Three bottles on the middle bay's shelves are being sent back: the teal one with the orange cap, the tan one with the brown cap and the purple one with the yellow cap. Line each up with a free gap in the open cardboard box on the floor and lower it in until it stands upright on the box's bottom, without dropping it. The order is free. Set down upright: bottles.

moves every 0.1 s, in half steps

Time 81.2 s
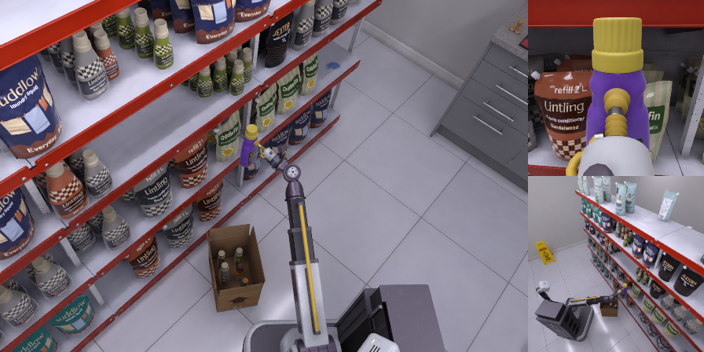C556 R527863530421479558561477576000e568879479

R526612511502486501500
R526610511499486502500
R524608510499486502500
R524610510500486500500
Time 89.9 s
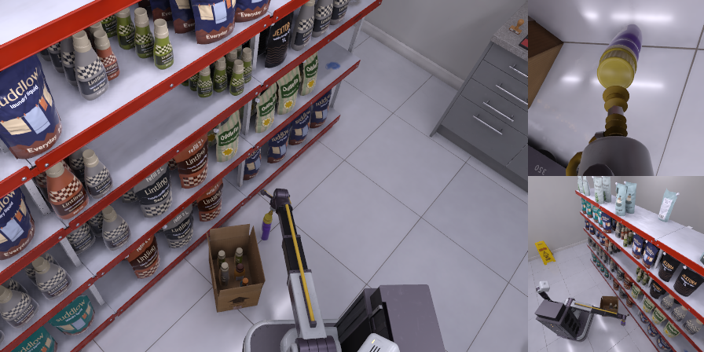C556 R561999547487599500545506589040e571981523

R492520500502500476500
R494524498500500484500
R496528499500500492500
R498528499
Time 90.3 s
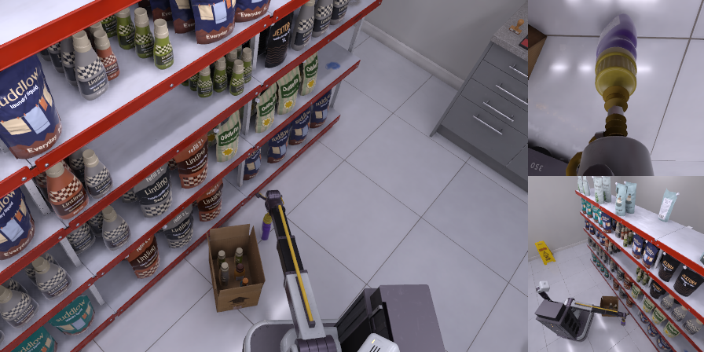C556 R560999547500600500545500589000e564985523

R500524500
R500518500
hold
R500506500
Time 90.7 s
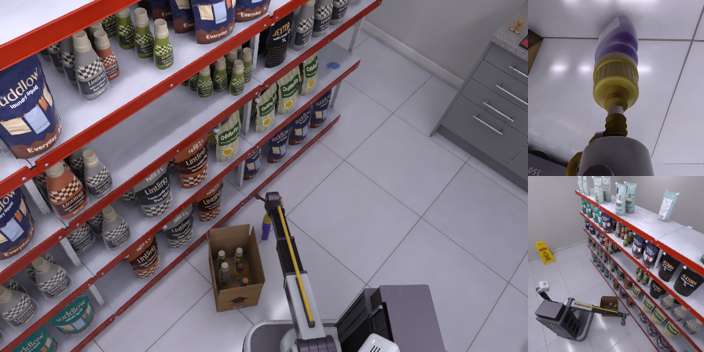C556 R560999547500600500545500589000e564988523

hold
hold
R500484500
R500462500500502500500
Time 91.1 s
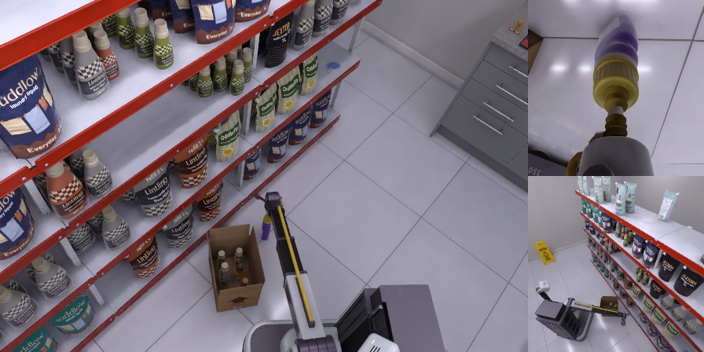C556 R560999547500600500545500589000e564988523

R500426500
R500402500500504500500
R500386500500504500500
R500384500500506500500
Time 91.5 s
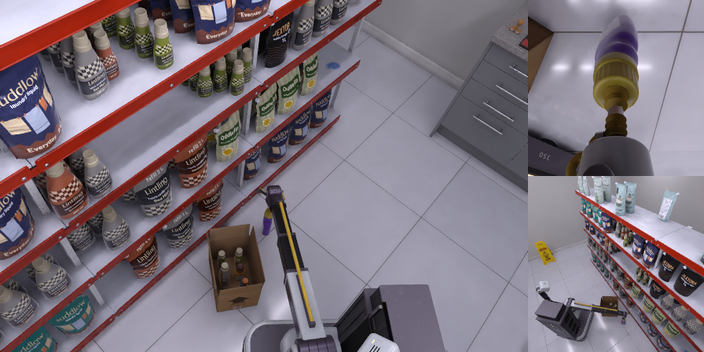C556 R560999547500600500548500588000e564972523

R500384500500506500500
R501384498500506500500
R499384496
R496386491500504500500
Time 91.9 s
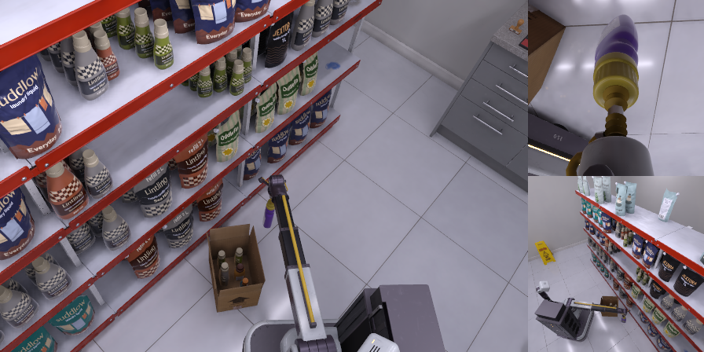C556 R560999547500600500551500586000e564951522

R491388485500504500500
R489388479500504500500
R486390467
R484396459
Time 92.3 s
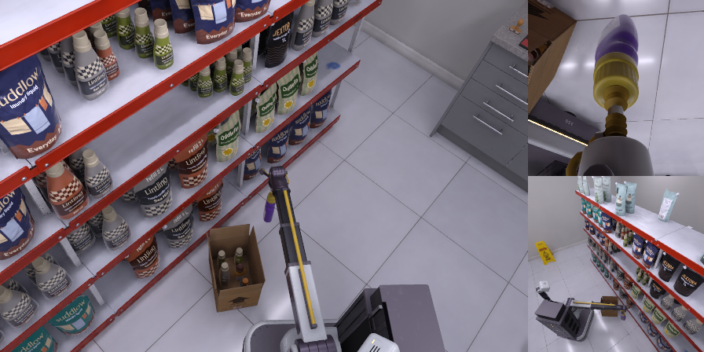C556 R558978542500600500553500585000e562930517

R478400449
R472406439
R467416429500498500500
R465426421
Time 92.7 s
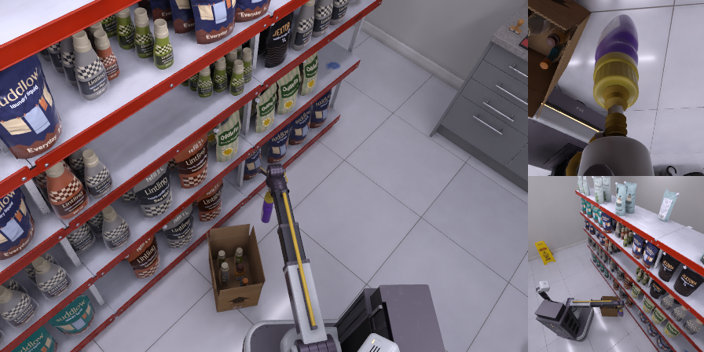C556 R552959530500600500553500585000e557914505

R462436414500496500500
R460444409500494500500
R458452407500494500500
R457458402500494500500
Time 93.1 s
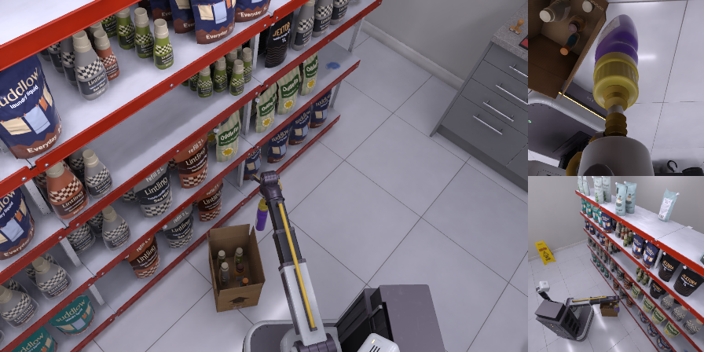C556 R544948511500600501550499587000e551904487

R456462400500492500500
R456468400500490500500
R456472400499490502500
R454478397498490501500
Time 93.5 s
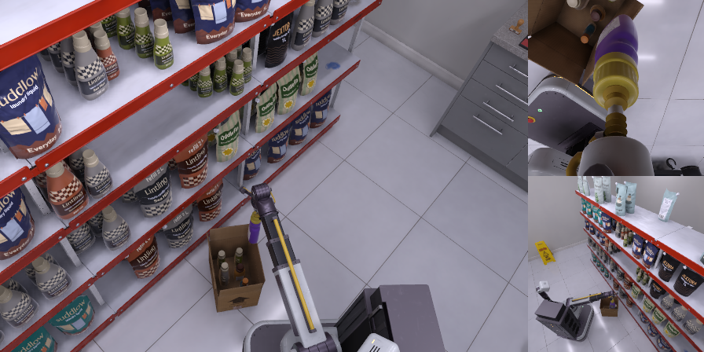C556 R535941490500600501544499590000e544899467

R454484399498490499500
R454488397500488500500
R454494397500488500500
R458502400500488500500
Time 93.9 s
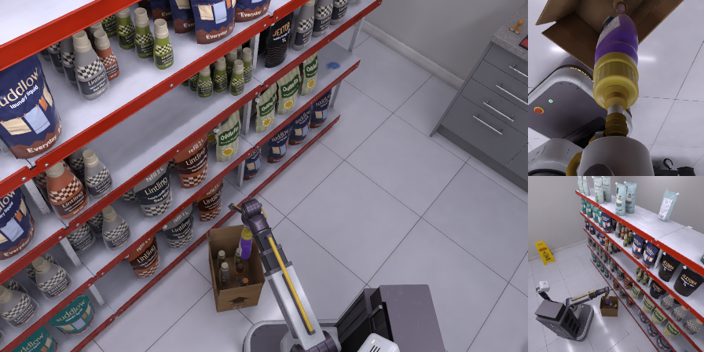C556 R525939469500600501536499593000e536898448

R461524411500490500500
R469546428499492502500
R479574453499494502500
R488594474
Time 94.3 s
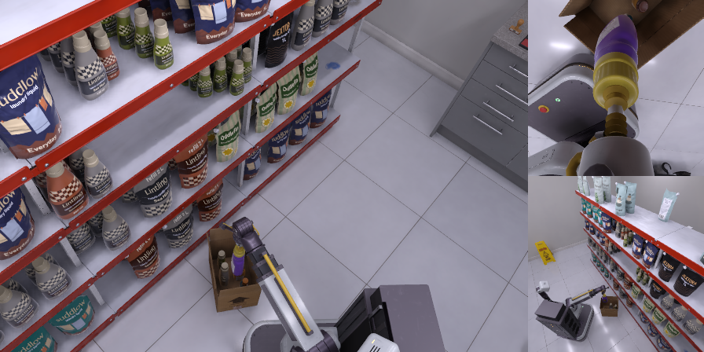C556 R518949453500600501531499595000e532907433

R496604493
R499608498
R500608500
R500608500
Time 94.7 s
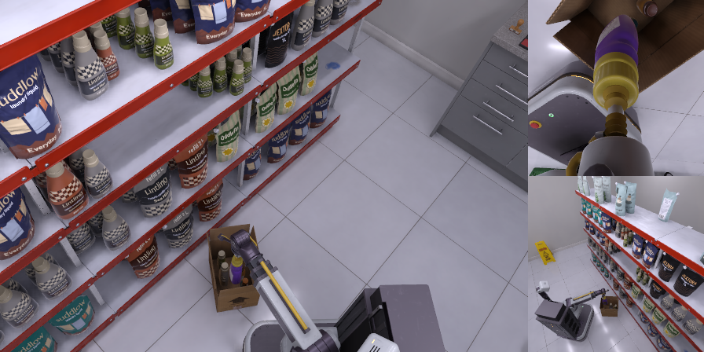C556 R518972452500600501530500595000e532926432

R500608500
R500608500
R500608500
R500608500
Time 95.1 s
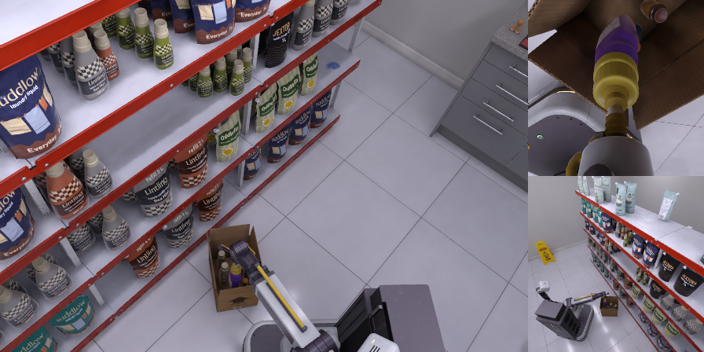C556 R518996452500600501530500595000e532945432

R500610500
R500608500
R500608500
R500606500
